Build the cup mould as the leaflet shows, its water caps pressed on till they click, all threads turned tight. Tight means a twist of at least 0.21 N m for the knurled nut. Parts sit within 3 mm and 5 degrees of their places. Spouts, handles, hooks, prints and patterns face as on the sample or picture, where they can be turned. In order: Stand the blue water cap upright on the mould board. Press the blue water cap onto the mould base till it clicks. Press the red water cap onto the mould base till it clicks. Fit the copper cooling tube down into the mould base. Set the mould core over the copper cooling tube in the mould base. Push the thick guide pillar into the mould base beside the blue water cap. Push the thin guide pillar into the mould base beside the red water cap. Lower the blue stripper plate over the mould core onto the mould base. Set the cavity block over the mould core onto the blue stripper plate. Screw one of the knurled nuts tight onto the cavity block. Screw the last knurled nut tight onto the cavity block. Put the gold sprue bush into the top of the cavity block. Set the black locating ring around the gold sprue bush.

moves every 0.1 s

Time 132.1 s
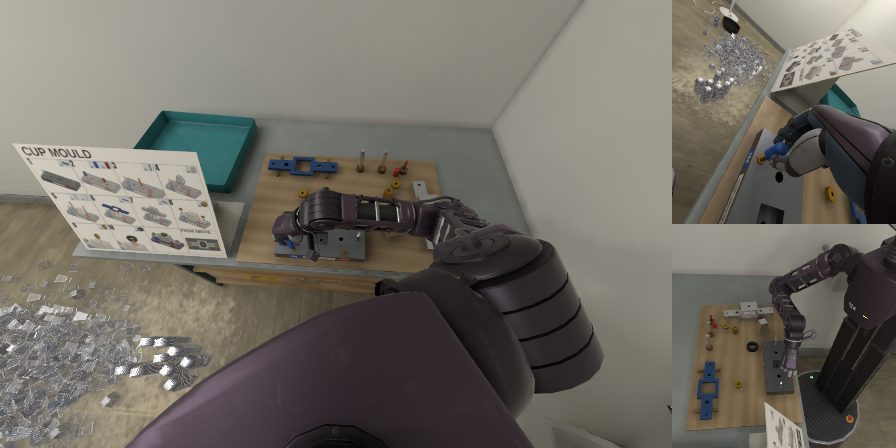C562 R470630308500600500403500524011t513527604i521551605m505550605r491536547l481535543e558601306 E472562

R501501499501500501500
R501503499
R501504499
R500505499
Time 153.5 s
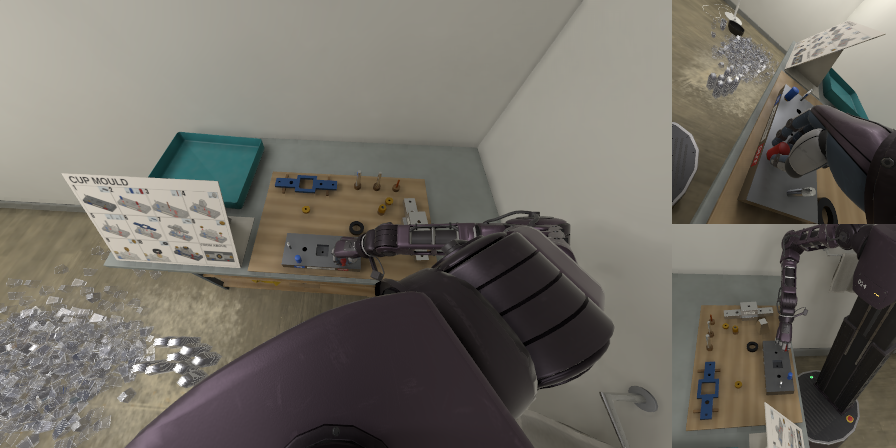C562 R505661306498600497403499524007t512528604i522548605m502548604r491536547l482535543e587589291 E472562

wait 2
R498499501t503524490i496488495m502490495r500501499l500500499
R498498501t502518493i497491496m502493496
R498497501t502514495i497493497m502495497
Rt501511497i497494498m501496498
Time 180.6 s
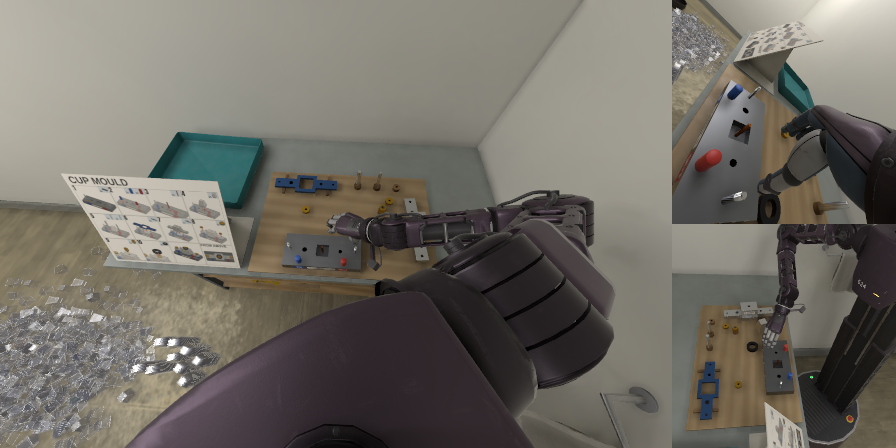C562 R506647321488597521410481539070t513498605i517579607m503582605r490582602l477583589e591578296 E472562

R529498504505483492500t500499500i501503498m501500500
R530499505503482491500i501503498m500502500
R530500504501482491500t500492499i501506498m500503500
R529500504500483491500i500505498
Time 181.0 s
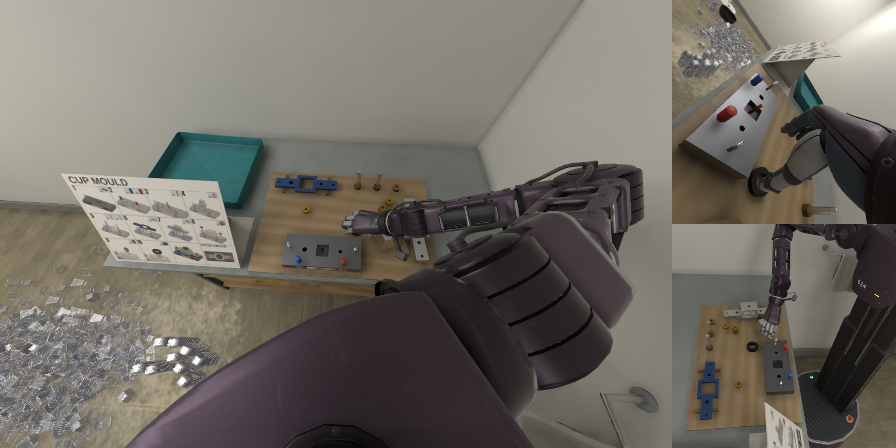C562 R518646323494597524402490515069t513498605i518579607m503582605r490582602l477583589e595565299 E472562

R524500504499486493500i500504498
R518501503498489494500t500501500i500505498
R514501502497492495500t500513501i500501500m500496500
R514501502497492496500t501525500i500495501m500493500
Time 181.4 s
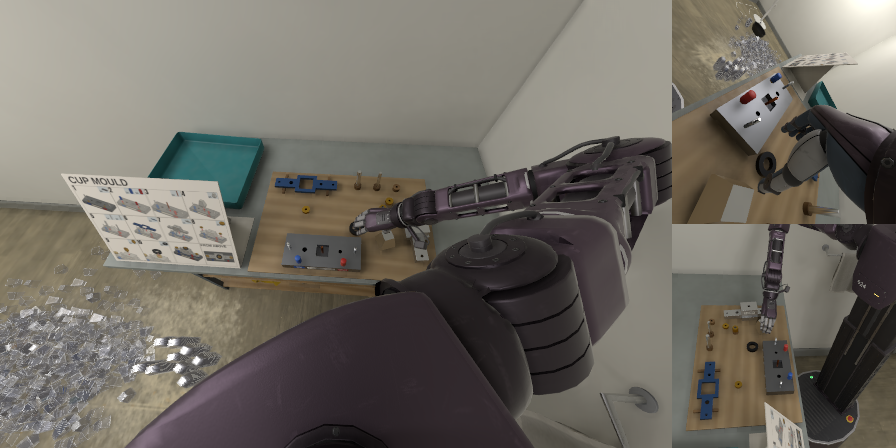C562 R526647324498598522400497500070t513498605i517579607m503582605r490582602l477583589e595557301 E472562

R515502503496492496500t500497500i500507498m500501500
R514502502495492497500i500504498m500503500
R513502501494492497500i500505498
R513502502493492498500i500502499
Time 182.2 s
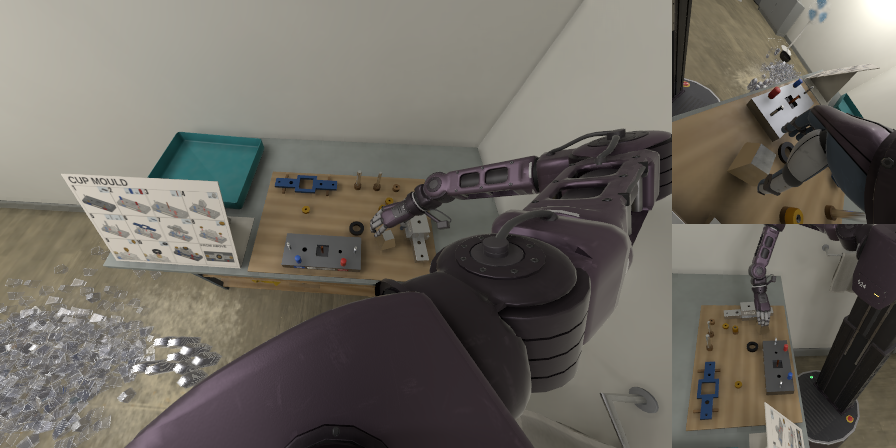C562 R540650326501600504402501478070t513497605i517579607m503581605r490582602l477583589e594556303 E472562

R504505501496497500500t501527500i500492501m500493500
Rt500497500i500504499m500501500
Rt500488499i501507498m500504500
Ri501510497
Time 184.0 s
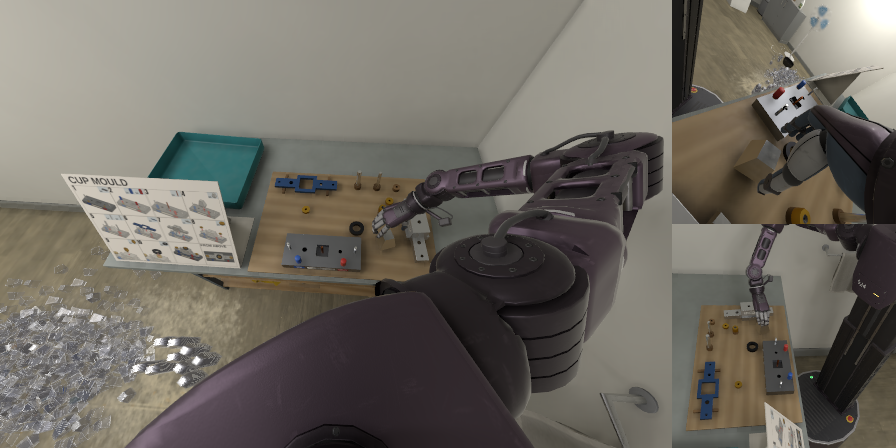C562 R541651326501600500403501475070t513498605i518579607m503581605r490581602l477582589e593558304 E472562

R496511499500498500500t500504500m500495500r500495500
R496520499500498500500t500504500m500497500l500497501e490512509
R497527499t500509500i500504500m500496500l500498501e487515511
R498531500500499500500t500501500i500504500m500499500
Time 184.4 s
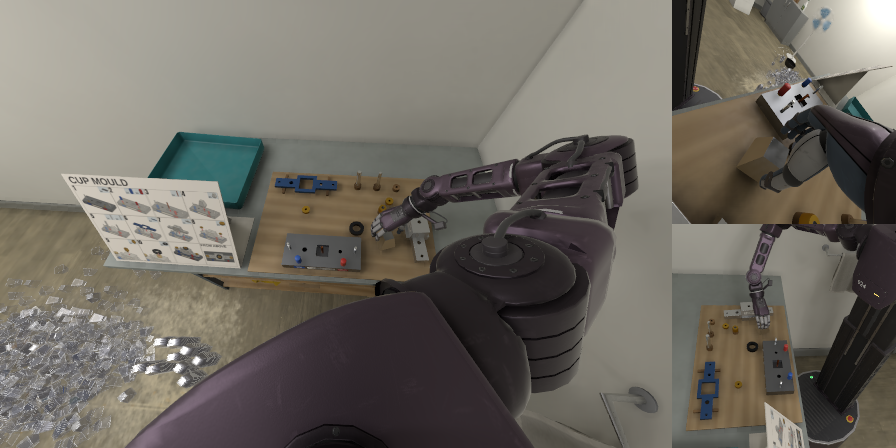C562 R540658326500600500404500473060t513503605i518576606m503576605r490577602l477579590e590562307 E472562

R499532500t500507500i500494500m500498500
R499527499t500497500i500497499m500501500
R500520498
R499511499
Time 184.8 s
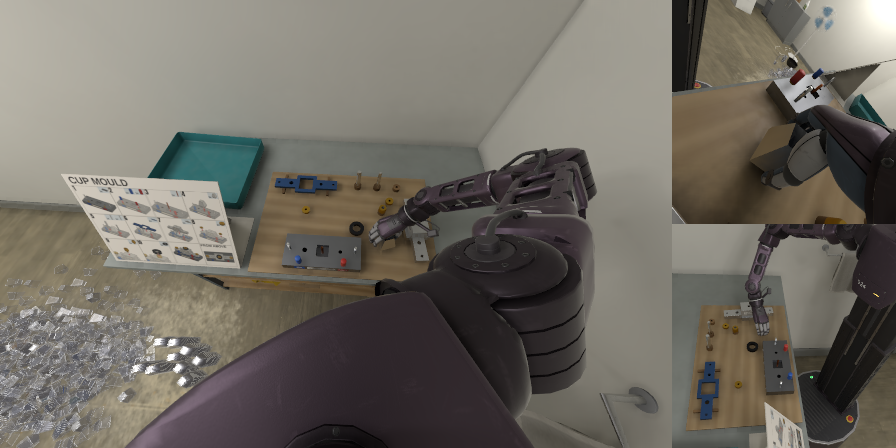C562 R540668326500600500404500473056t513506605i518574605m503575605r490577602l477578591e585570308 E472562

R499504499i500501500
hold
hold
Rt500503500i500495500m500495500r500495500l500492501
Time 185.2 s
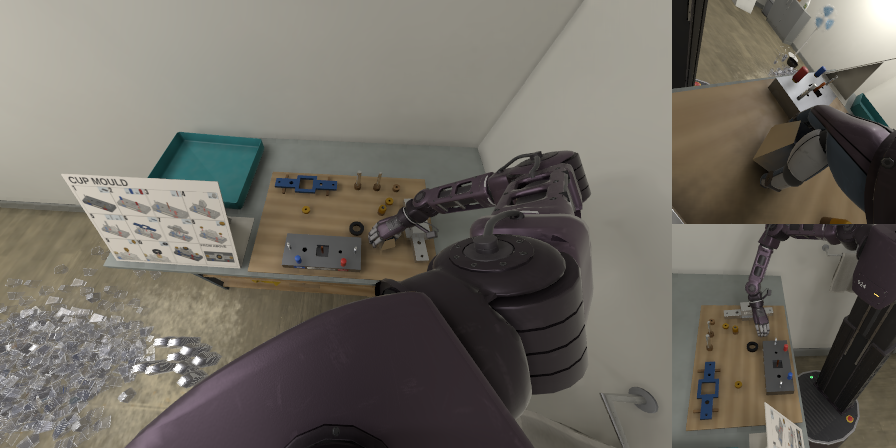C562 R540670326500600500404500473059t513503605i518576605m503576605r490577602l477578591e585571308 E472562

hold
Ri500495500m500495500r500495500
Rt500503500i500495500m500495500r500495500l500496500
Rt500503500i500495500m500495500r500495500l500495500
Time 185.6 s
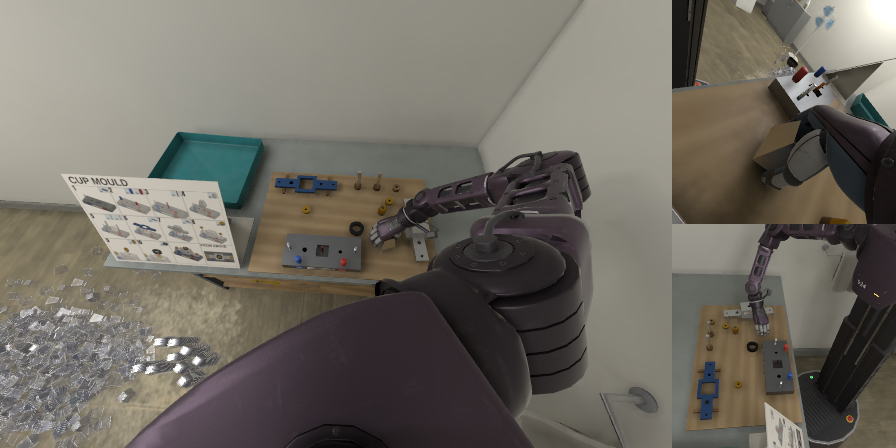C562 R540670326500600500404500473050t513506605i518569605m503569605r490570602l477568592e585571308 E472562

Ri500495500m500495500r500495500
Rt500503500i500498500m500499500r500494500
Rt501521498i500490499m500495499r500498500
Rt503538491i499482497m500491498r500496499
Rt504544486i499478495m500488497r500494499
Ri499477495
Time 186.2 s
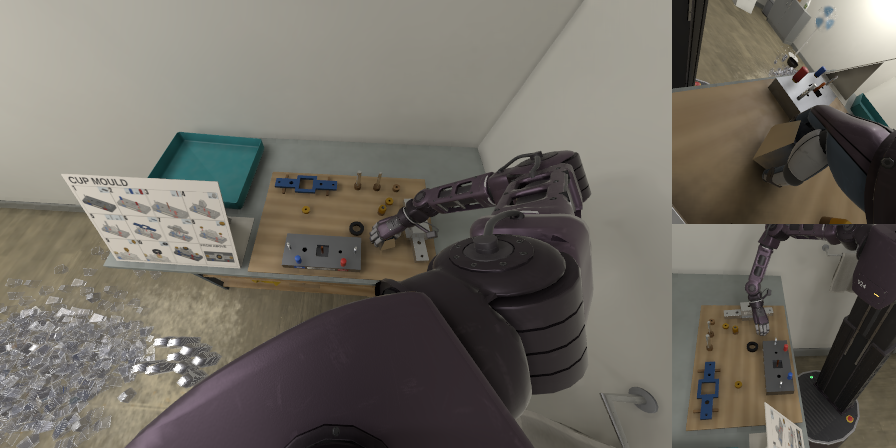C562 R540670326500600500404500472045t513509605i517567605m503568605r490568602l477565592e585571308 E472562

Rt504544484i500474493m500484496l500497500
hold
Rm501484496
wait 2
R500494500
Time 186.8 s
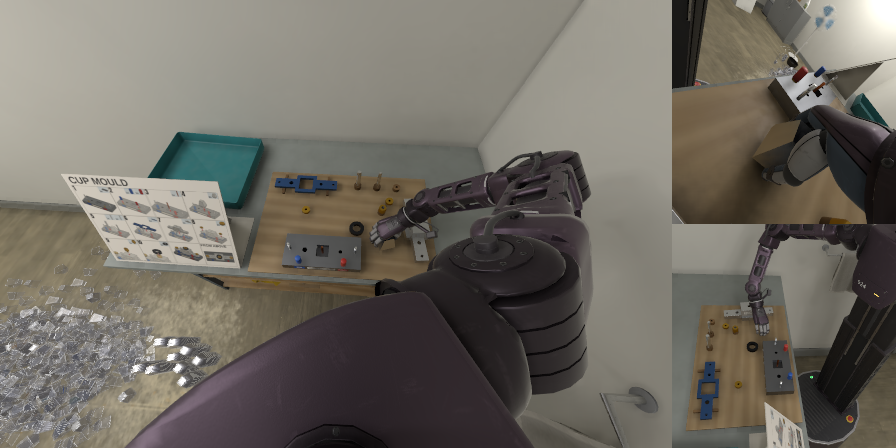C562 R540670326500600500404500473045t514510605i518567605m503567605r489567602l477562592e585571308 E472562

R499488500
R498478499500501500500
R494470498500503500500
R486459496500505500500
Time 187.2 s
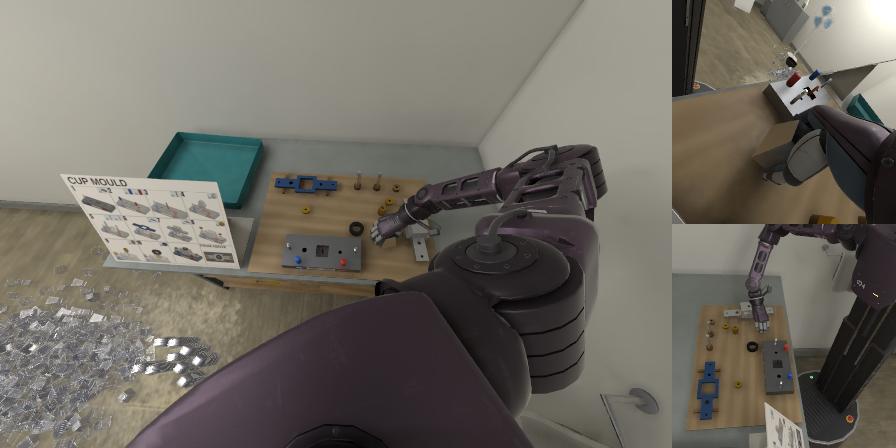C562 R539664325500600500403500474045t514510605i518567605m503567605r489567602l477562592e587566307 E472562

R474455494500506500500t501544484
R461459492500508500500
R451469491500510500500
R446478490500511500500e484498517
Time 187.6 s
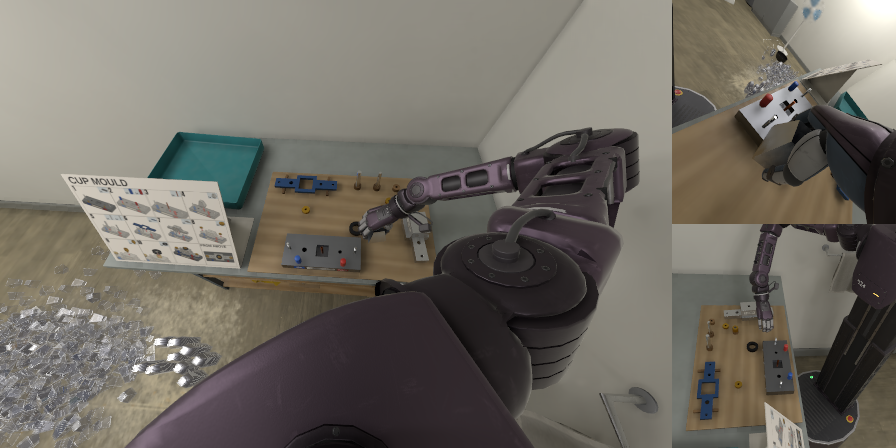C562 R529651324501600500402501482045t514509605i518567605m503567605r489567602l477562592e589559308 E472562

R445486490500510500500e479505520
R445492489500510501500e476515518
R443498488500510501500
R445502488500510501500
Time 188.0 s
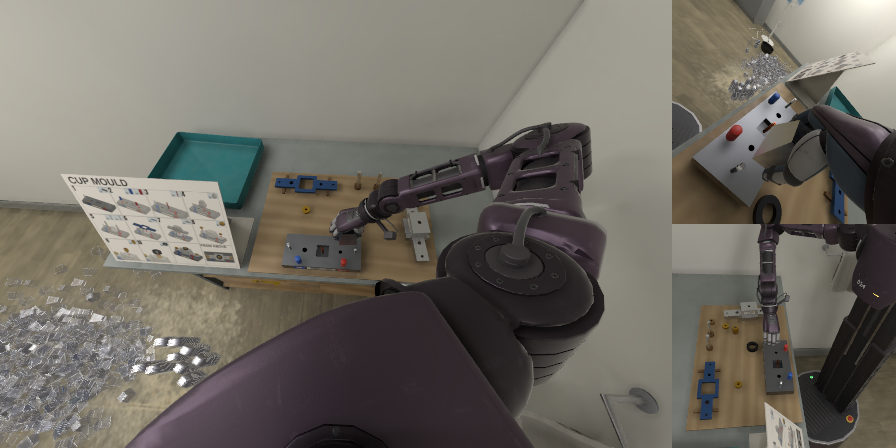C562 R508647320501600500400501496045t513510605i518567605m503567605r489567602l477562592e581564315 E472562

R451505490500508501500
R462507493500506500500
R475509495500504500500
R487507497
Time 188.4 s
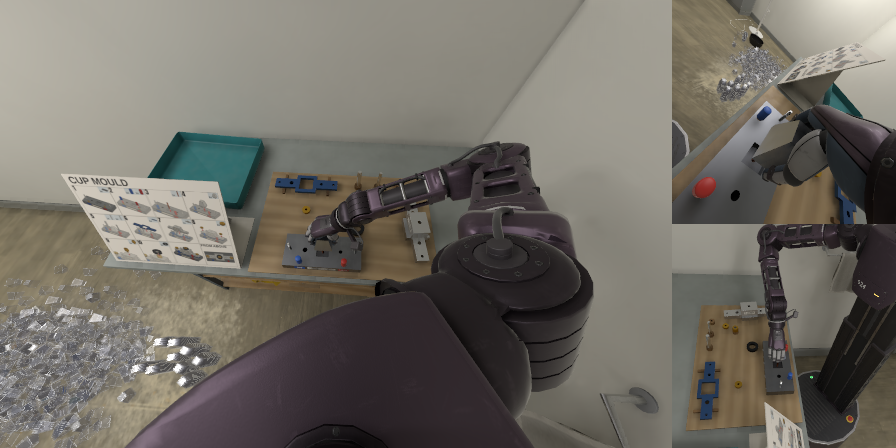C562 R489651317501600500400501506045t513510605i518567605m503567606r489567602l477562592e571576318 E472562

R496502498
R499498498
hold
hold
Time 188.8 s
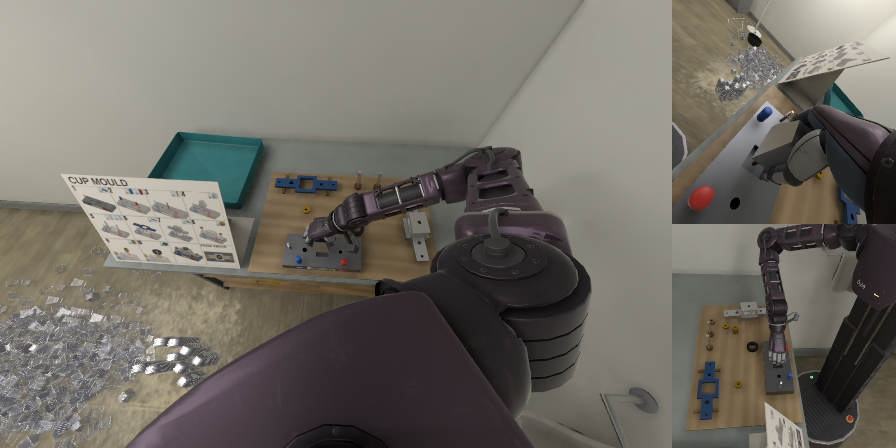C562 R488653317500600500400500506045t513510605i518567605m503567606r489567602l477562592e570577317 E472562

hold
Rt501544484r501493499
hold
hold
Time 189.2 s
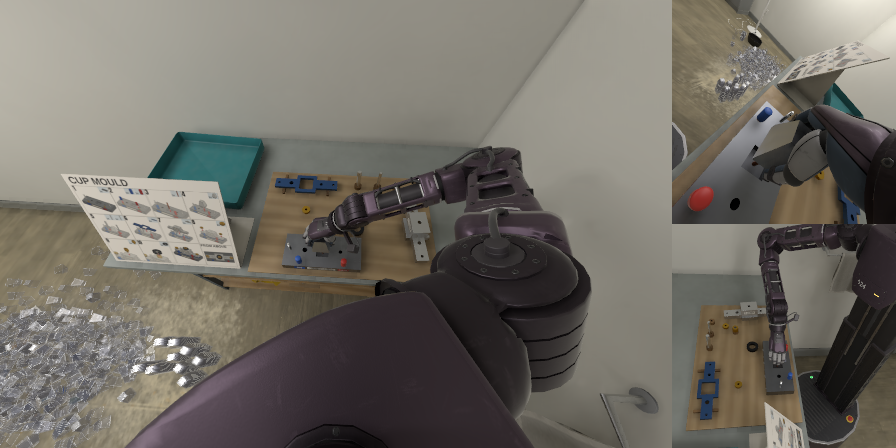C562 R488653317500600500400500506045t513510605i518567605m503567606r490568602l477562592e570577317 E472562

R500496498
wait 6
R500497499500500499500
R500498499
R499500499499500499500
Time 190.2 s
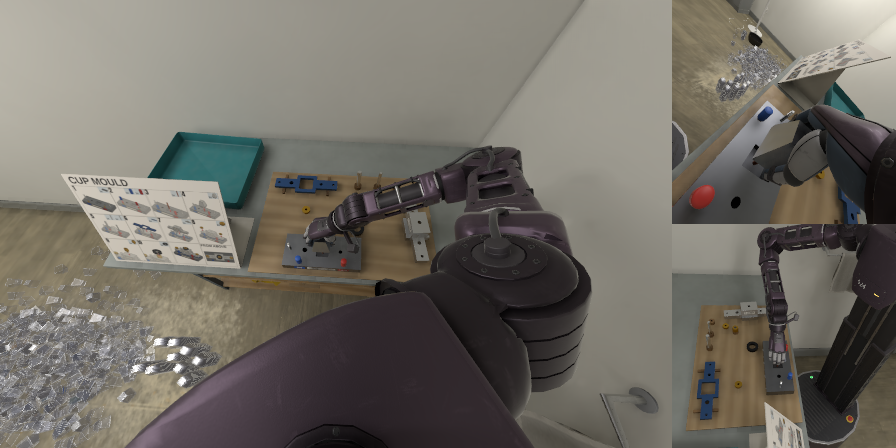C562 R488653317501600499400501506045t513510605i518567605m503567606r490568602l477562592e570577317 E472562

R499502498
R499503498
R500503498
R500502499
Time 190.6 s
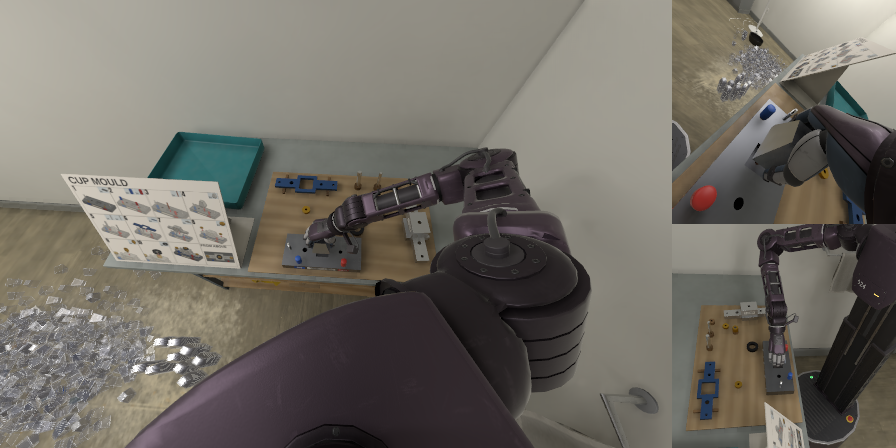C562 R488655316501600498400501506045t513510605i518567605m503567606r490568602l477562592e569578317 E472562

R500502499
R499503498
R499503498
hold
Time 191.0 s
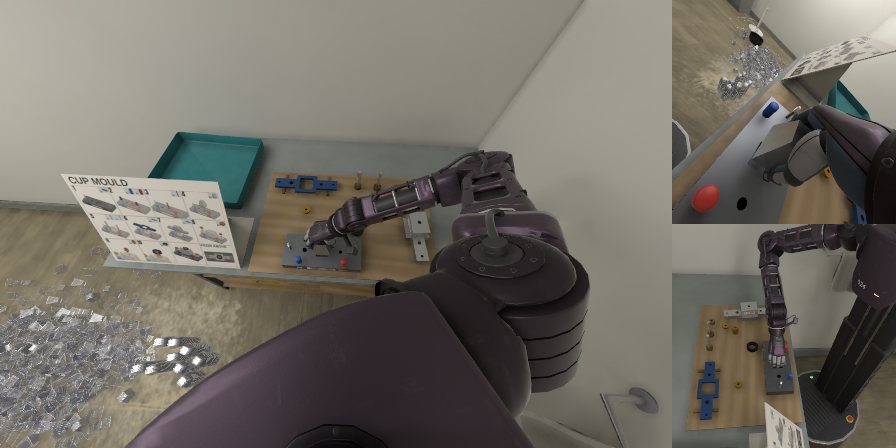C562 R488658317501600498400502506045t513510605i518567605m503567606r490568602l477562592e568579317 E472562

hold
hold
R500500499
R500504499
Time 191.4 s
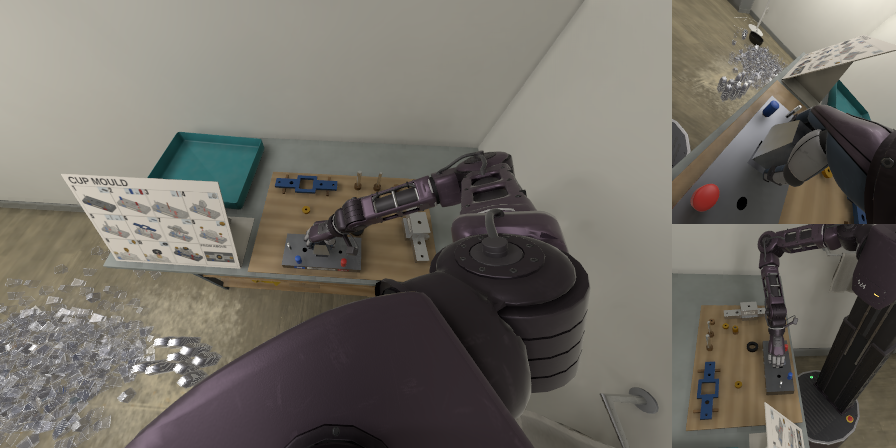C562 R488658317501600499400502506045t513510605i518567605m503567606r490568602l477562592e568580317 E472562

R499507498
R499506498
R499505499
R499503499
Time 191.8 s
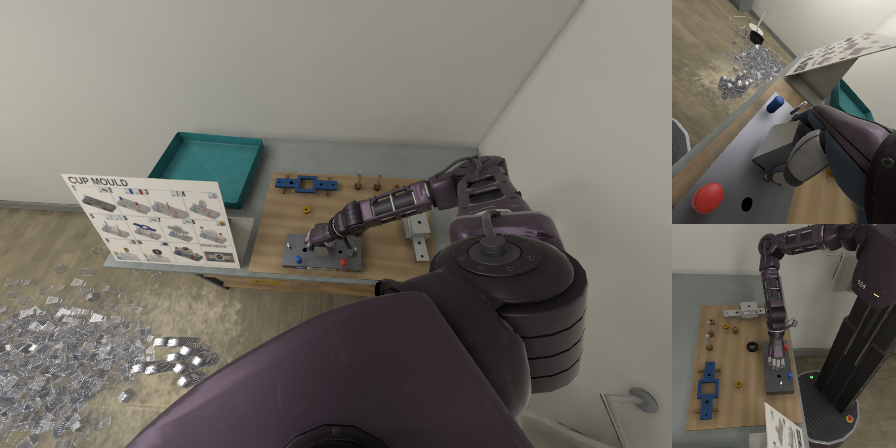C562 R488662317501600499400502506045t513510605i518567605m503567606r490568602l477562592e567582317 E472562

R500502498
R500502498
R500502498
R500503498
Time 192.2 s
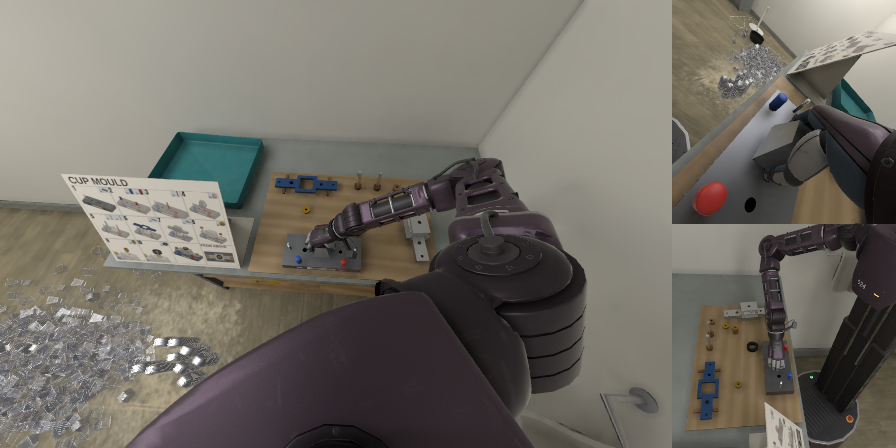C562 R488664317501600499400501506045t513510605i518567605m503567606r490568602l477562592e566583316 E472562

R500503499
R499502499
R499501498
R500501498
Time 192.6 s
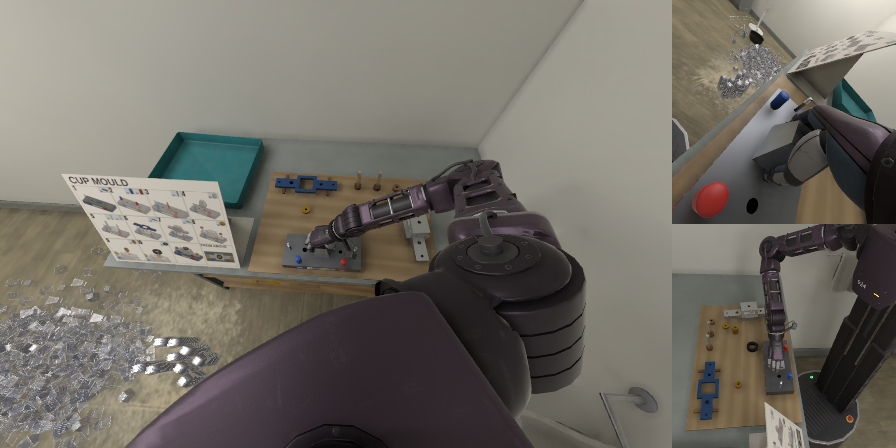C562 R488665317501600499400501506045t513509605i518567605m503567605r490568602l477562592e566584316 E472562

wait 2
Rt501537488i499479495m501488497r500495499
Rt500529493i499483497m501490498r500496500
Rt499523496i499487498m501492499r500497500
Rt499519497i499489498m501493499
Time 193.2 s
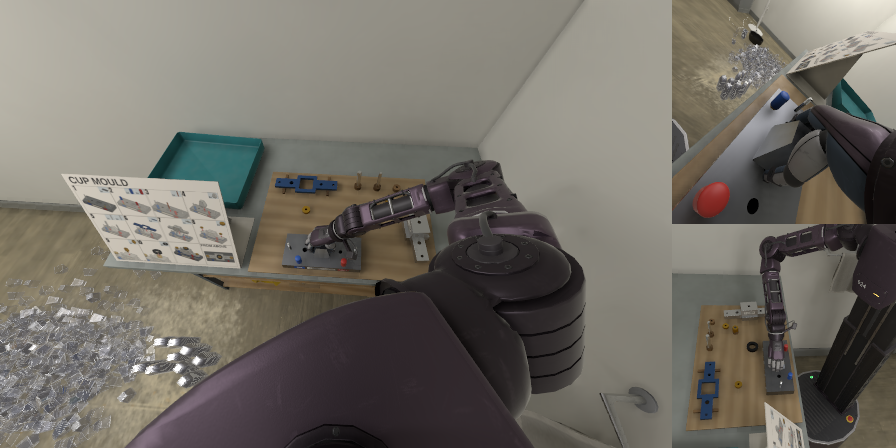C562 R488665317500600499400500506046t512509605i518567605m504567605r490568602l477562592e566584316 E472562

Rt499516498i499490499m501494499
Rt499514498i499492499r500498500
Rt499513499m500495500
R500502499t499507500i500496500m500497500r500499500
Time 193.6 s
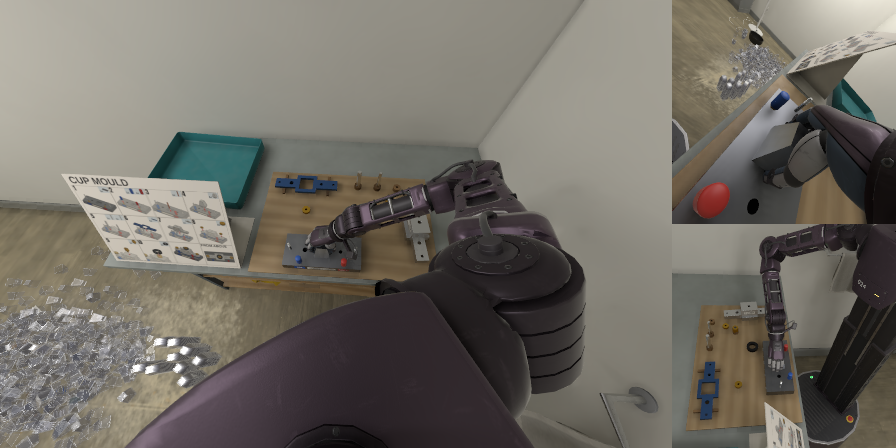C562 R488665317500600499400501506047t512508605i517567605m504567605r490568602l477562592e566584316 E472562

R500500499t501500500i501500500m500499500r500499500
Rt501498500i500502500m500502500r500502500l500502500
Rt501496500i500504500m500504500r500504500l500505500
Rt501491499i500510500m500511500r500511500l500512500
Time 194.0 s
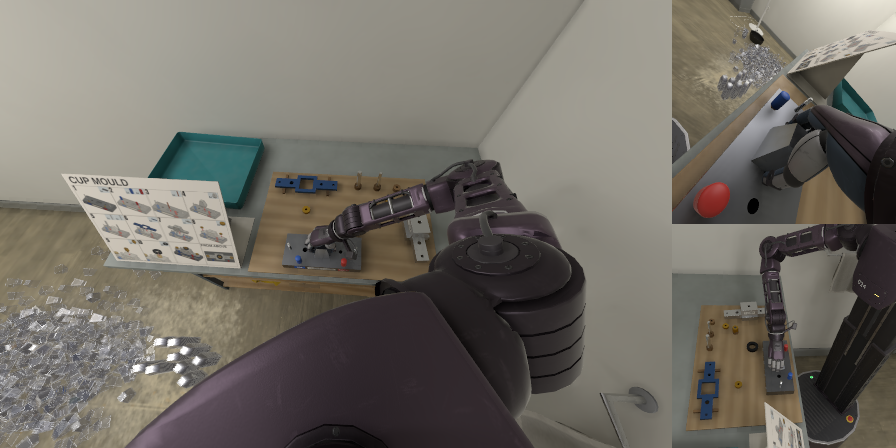C562 R488665317501600499400501506051t512505605i517569605m504569605r490570603l477564592e566584316 E472562

Rt500491500i500514500m500515500r500512500l500515498
Rt500494500i500514499m500515500r500509499
R498500500t500498500i500507499m500512500r500503499l501506498
R498498500t500501500i500499500m500508500
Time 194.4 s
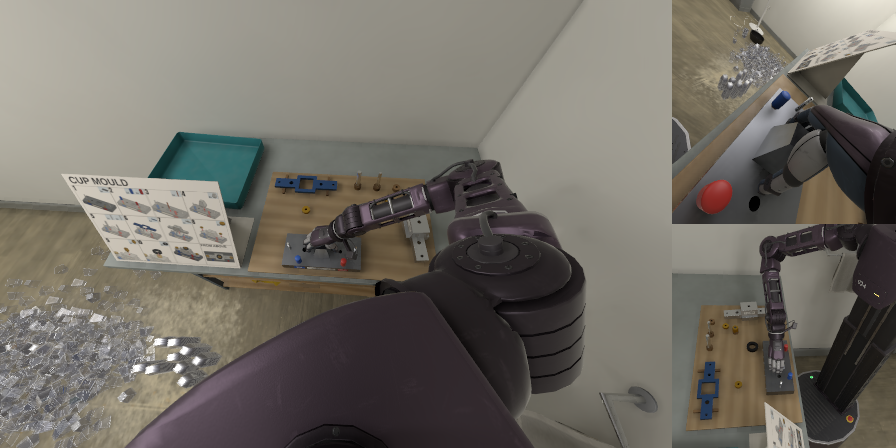C562 R489665317501600499400501506074t512497604i517584605m504583605r490581602l477578590e566584316 E472562

R498493500
R499485500m500498500l500501500
R499475500m500494500
R499469499i500499500m500493500l500502500
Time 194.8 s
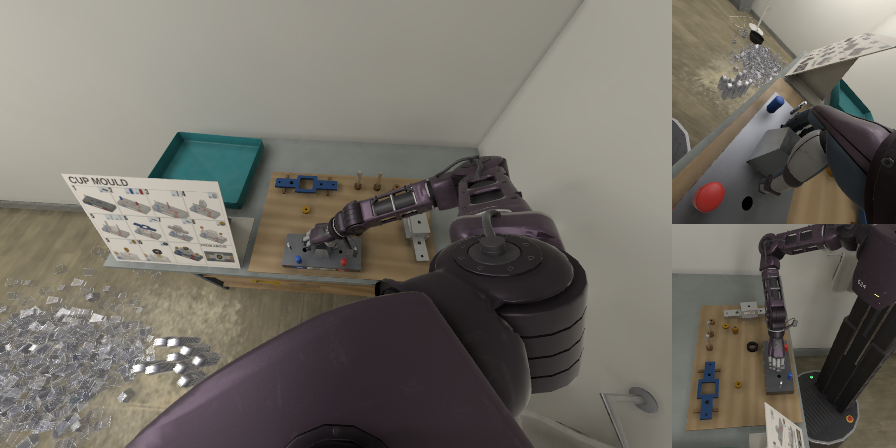C562 R489660317501600499400501506072t512498604i517581605m504585605r490580602l477580590e567581317 E472562

R499471499
R499479499
R499489499
R499496499
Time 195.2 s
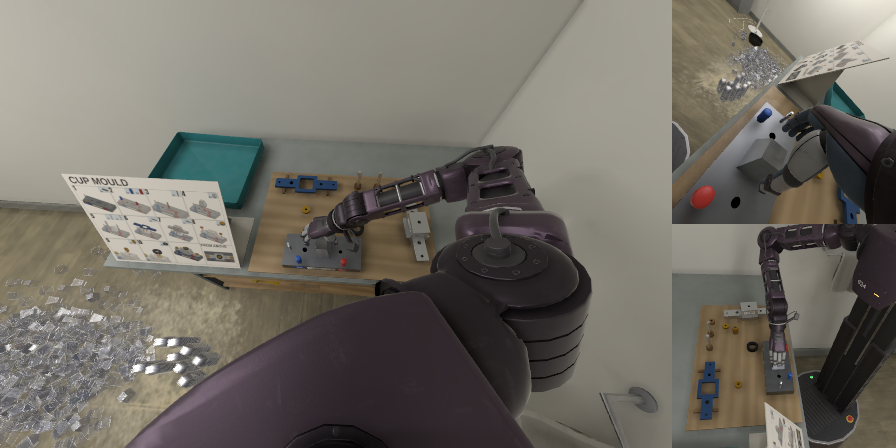C562 R488652317501600499400501506069t512498604i517580605m504581605r490580602l477579590e570577318 E472562

hold
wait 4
R499500500
hold
hold
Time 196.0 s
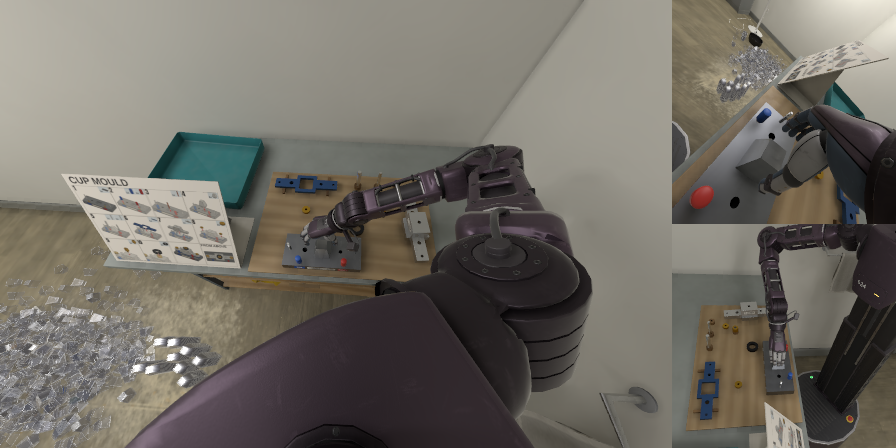C562 R488651317501600499400501506069t512498604i517580605m504581605r490580602l477579590e570576318 E472562

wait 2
Rt501498500i501503500m500501500r500494500l499500500
R499500499t501495500i502506500m501504501r500473493l501485503
Rt500493499i502508499m501507500r501457475l504461493
Rt500493499i502506499m502508500r502461461l506455471
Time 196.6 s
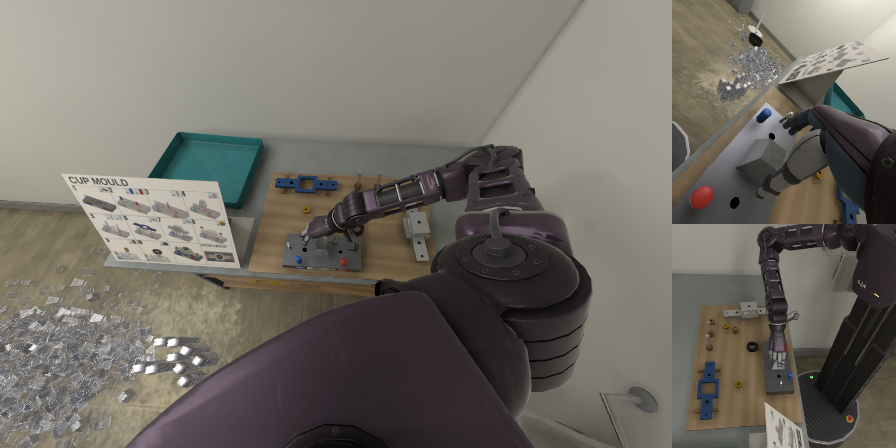C562 R488651317501600499400501506079t513494604i519586605m504584605r490555595l479563594e570577318 E472562

Rr502479461l503470459
Rr501494476l501492465
Rm500501500
Rr500500497l500500497
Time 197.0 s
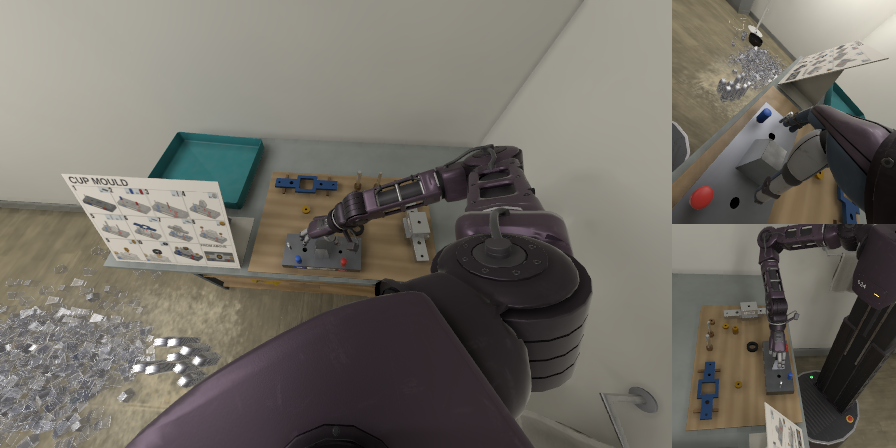C562 R488651317501600499400501506080t513490603i520589604m506590605r492533557l482533552e570577318 E472562

Rl500500498
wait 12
R500495501502501501500t500507501i500495501m500495500
R501491503505502503500t500516501i500485501m500488500
R505488509508503505500t500516501m500488500
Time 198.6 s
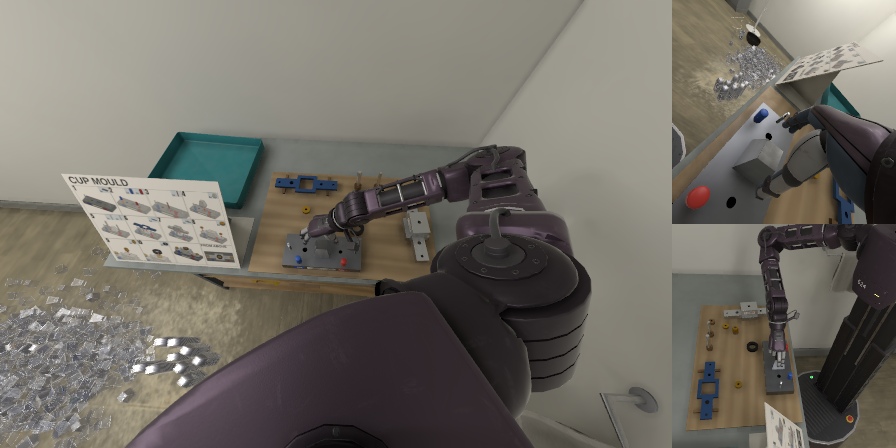C562 R488650317500600500400500507080t513493604i520586605m505587605r492534556l482533550e571576317 E472562

R510487516510504506500t500513500i500488500m500488500
R514487525512507507500t500513500i500489500m500488500
R517489532514510508500t500507500i500488500m500488500
R519491540513512508500t500508500i500495500m500489500
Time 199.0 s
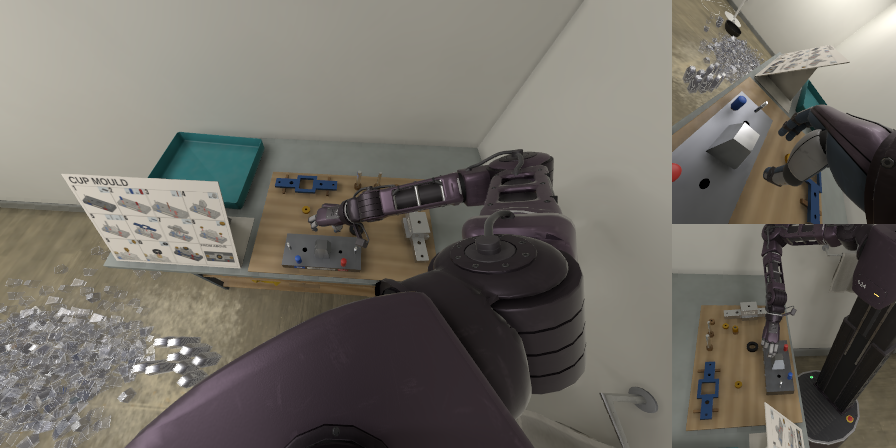C562 R493645328491598517402488516044t513512604i520567606m505570605r492534556l482533550e579575312 E472562

R522492546512514506500i500495500m500495500
R524494550509516504500t499500500i500499500m500500499
R524495551505517503500t500504499i500495499m500499499r500500499l500500499
R523497553501518502500t500499500i500499500m500500501r500501500l501500500
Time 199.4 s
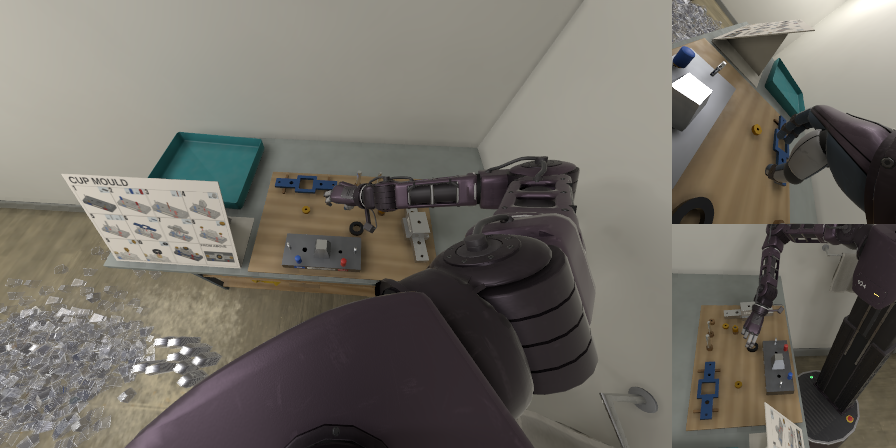C562 R503642347490594531408479533036t512515604i520563605m505565604r492534555l482533550e584574308 E472562

R523498553498517501500t501504500i500498500m500497501r500500499e496493508
R523500554494517501500t501508499i499496500m500495500r500500498l501500498e491489515
R522501552490516500500t500500501i500501500m500498500r500500501l500500501
R518502545488513499500t500498500r500500501l500500501
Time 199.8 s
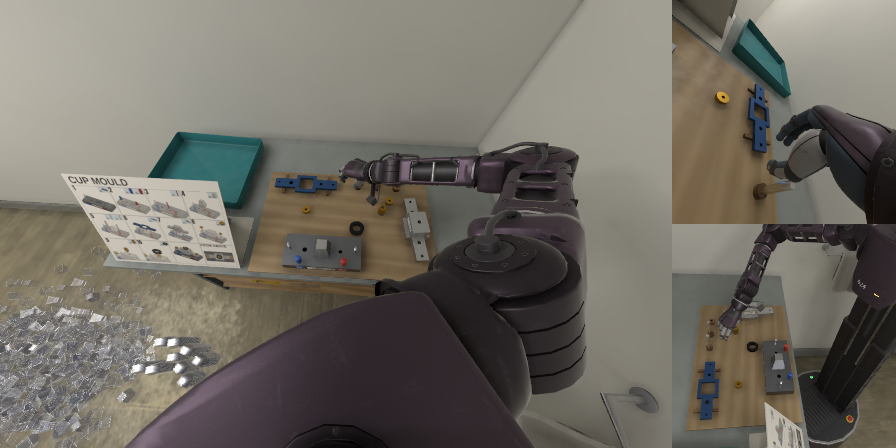C562 R512642368495597525419481555027t513521604i519560605m505561605r492534554l482533549e581570313 E472562

R515502538487510498500m500502500l500500501
R514502532487508498500i500501500
R513502529489507498500e476486520
R510502523491506499500
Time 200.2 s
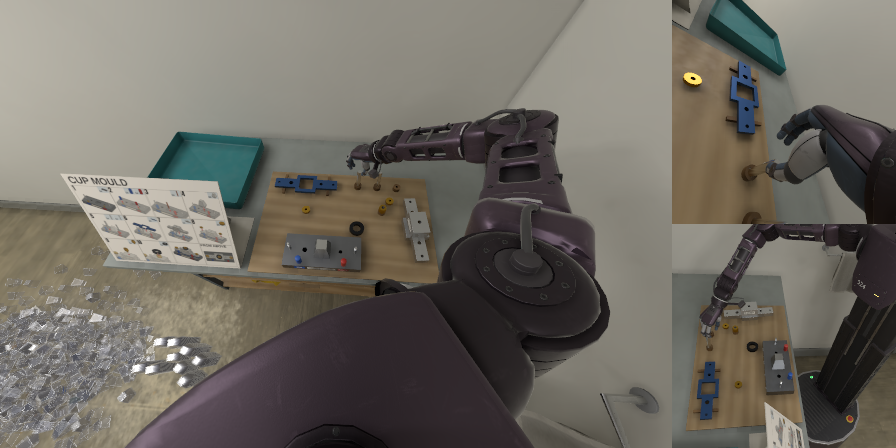C562 R519643382500600509426494567034t513516604i520563605m505563605r492534556l482533550e572562322 E472562

R506505515492504499500
R503505509493502500500
R501504503
hold
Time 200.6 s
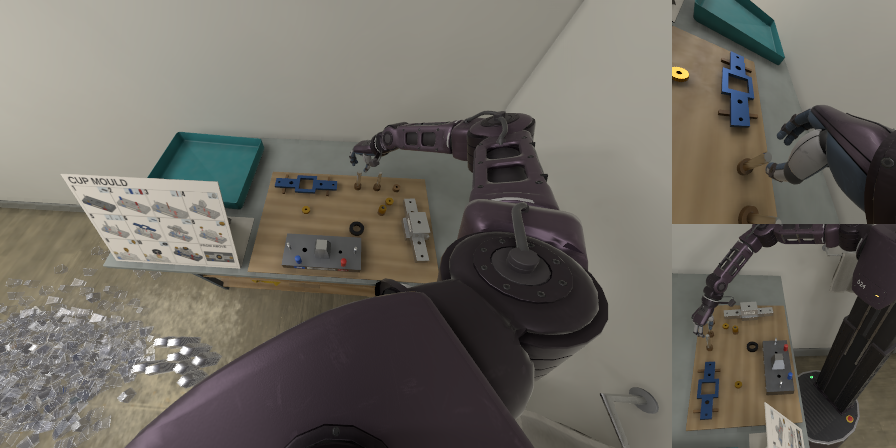C562 R521645386500600500428500569034t513516604i520563605m505563605r492534556l482533550e567565324 E472562

hold
hold
hold
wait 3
R500498497
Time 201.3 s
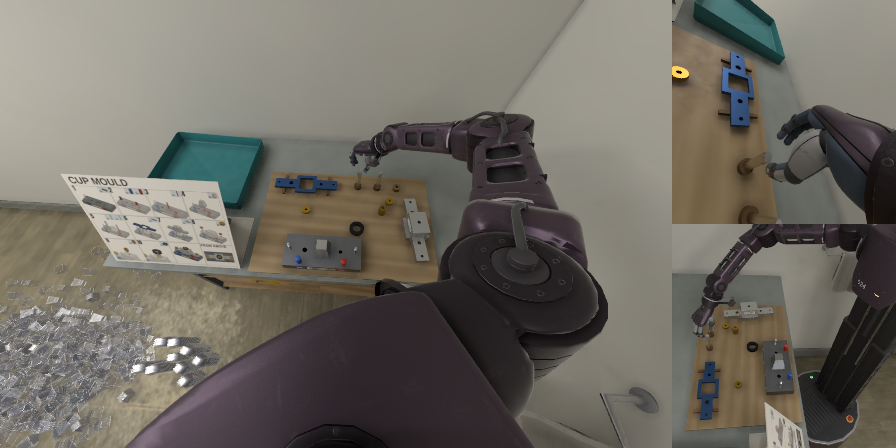C562 R521645386500600500428500569034t513516604i520563605m505563605r492534556l482533550e567565324 E472562

hold
hold
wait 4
R499505499t500502500i500499500
R499512499t500506499i500497499m500497499r500500499l500500499
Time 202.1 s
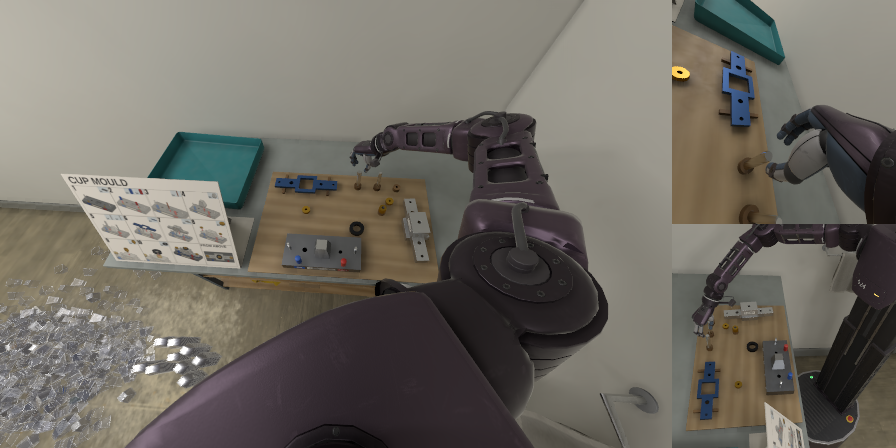C562 R521646386500600500428500569033t513516604i520563605m505563605r492534556l482533550e567566324 E472562

R498519499t500501500i500499500m500499500r500501500l500501500
R498522499t500505500i500498500m500497500r500500499l500500499
R499520499t500501501i500497501m500497501r500500501l500500501
R499516498t500502500i500499500m500499500r500499500l500499500
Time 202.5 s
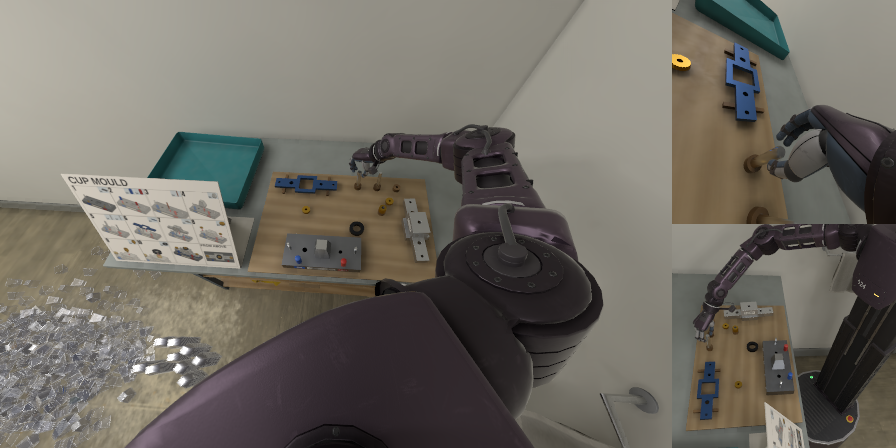C562 R521654386500600500428500569026t513521604i520560605m505560605r492534555l482533549e564572323 E472562

R500509498t500499500i500498500m500498500r500500501l500500501
hold
Rt500499500
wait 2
Rt500504500i500495500m500496500
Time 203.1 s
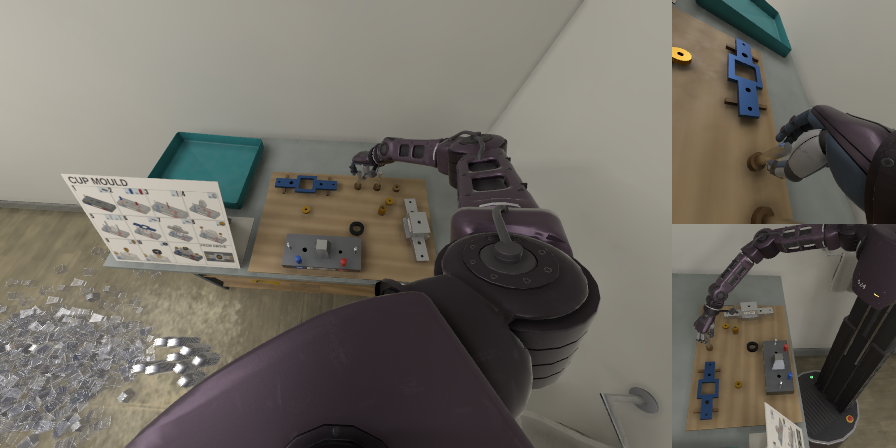C562 R521657386500600500428500569025t513520604i520558605m505558605r492534556l482533550e562574323 E472562

hold
Rt500504500i500495500m500495500
Rt500504500i500495500m500495500
Ri500495500m500495500
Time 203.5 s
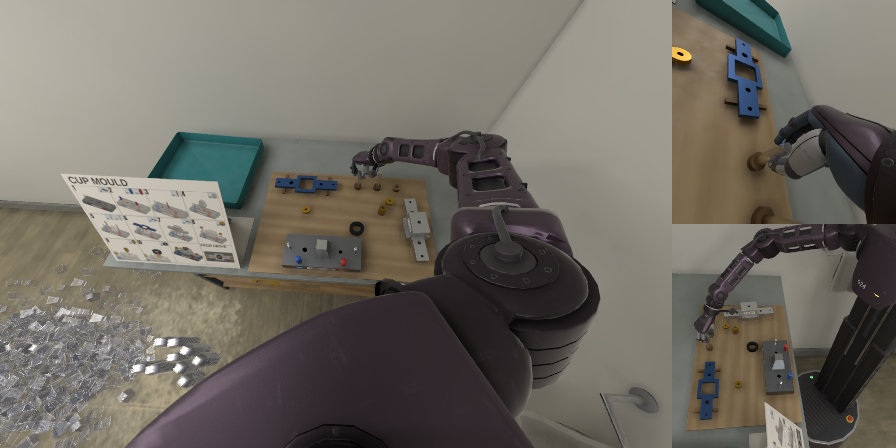C562 R521656386500600500428500569016t513524604i520553605m505553605r492534556l482533550e563574323 E472562

Rt500503500i500495500m500495500
Rt500504500i500495500m500495500
Rt500499500i500499500m500495500
Rt500503499i500498499m500499499r500500499
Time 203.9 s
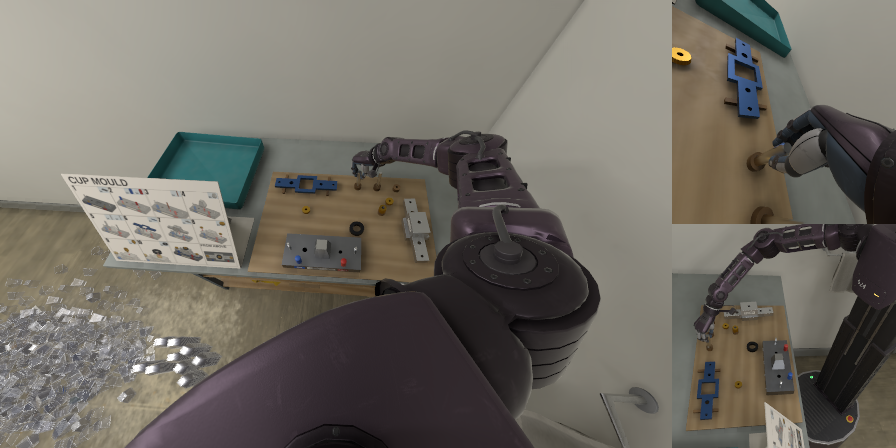C562 R521656386500600500428500569011t513525605i520549606m505548606r492534556l482533550e563574323 E472562

Rt500508497i499496498m500498498r500500498l501500498
Rt500509498i499497499m500500499r500500497
Rm500498499
Rt501507499i499496499r500500498l500500498
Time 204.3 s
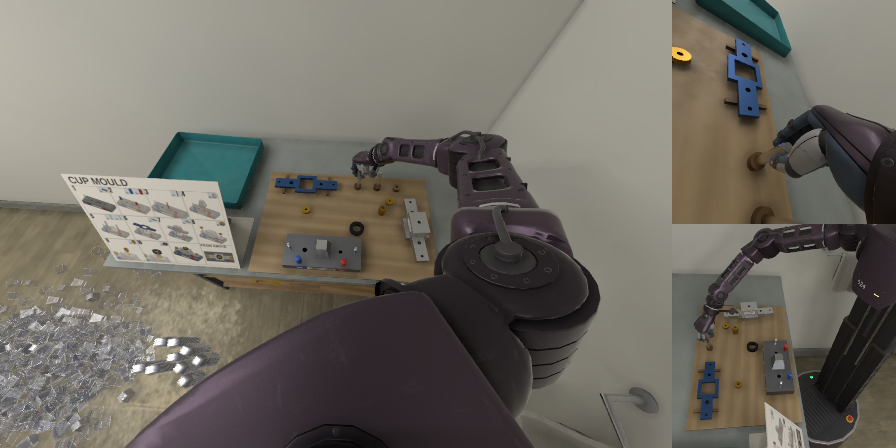C562 R521657386500600500428500569010t512526604i520549605m505549605r492534554l482533549e563574323 E472562

Rm500497499r500500498l500500498
Rr500500498
Rr500500498l500500498
Rt501507498r500500498
R499498499l500501498
